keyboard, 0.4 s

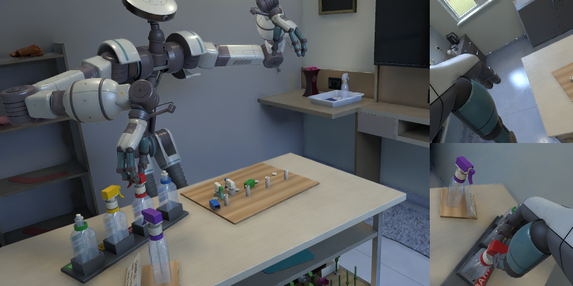R -283 447 1130, -2 100 1, -45 0 -89, 17, tips 21 40 152, 33 78 153, 8 78 153. L 300 189 1770, 0 100 0, -68 0 73, 119, tips 21 14 152, 30 -130 154, 6 -130 154. Base. Camera 656, -3 31 95, 100 9 0

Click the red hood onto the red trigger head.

R> d1 r4 w1 e14 x15
